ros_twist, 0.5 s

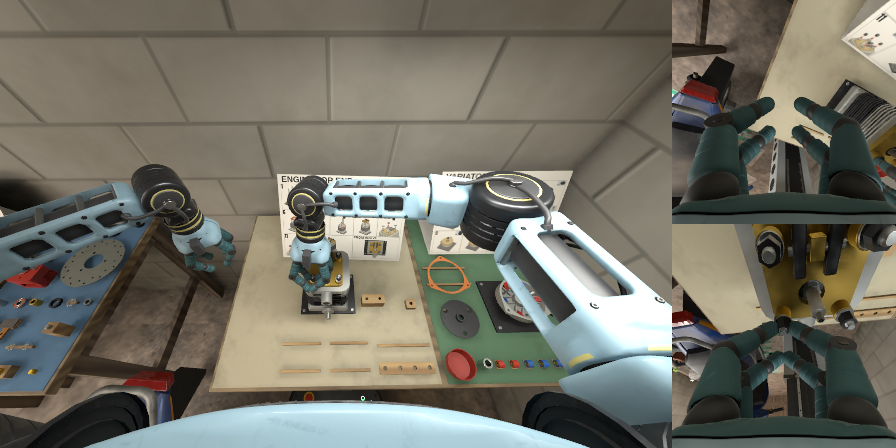R 352 58 1022, -34 4 -94, -11 -99 0, 8, tips 19 -12 130, 19 11 130, -19 5 128, -19 -6 128. L 398 286 1051, -1 0 -100, 43 -90 0, 19, tips 19 18 131, 19 -17 131, -19 -17 131, -19 17 131. Base. Head 0 52. Camera 130 2 1526, 62 0 -79, 0 -100 0

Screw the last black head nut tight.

right_twist: {linear: {x: 0.004, y: 0.015, z: -0.001}, angular: {x: 0.00, y: 0.01, z: -0.94}}
right_gripper: {position: 0.000}
right_thumb: {thumb_x: 0.000, thumb_y: 0.036, thumb_z: -0.026}
right_index: {index_x: 0.000, index_y: -0.046, index_z: -0.047}
right_middle: {middle_x: 0.000, middle_y: -0.044, middle_z: -0.045}
right_ring: {ring_x: 0.000, ring_y: 0.045, ring_z: -0.042}
left_twist: {linear: {x: 0.000, y: 0.000, z: 0.000}, angular: {x: 0.00, y: 0.00, z: 0.00}}
left_gripper: {position: 0.020}
left_thumb: {thumb_x: 0.000, thumb_y: 0.000, thumb_z: 0.000}
left_index: {index_x: 0.000, index_y: 0.000, index_z: 0.000}
left_middle: {middle_x: 0.000, middle_y: 0.000, middle_z: 0.000}
left_ring: {ring_x: 0.000, ring_y: 0.000, ring_z: 0.000}
cmd_vel: {linear: {x: 0.000, y: 0.000}, angular: {z: 0.000}}
head: {pan: 0.00, tilt: 0.00}
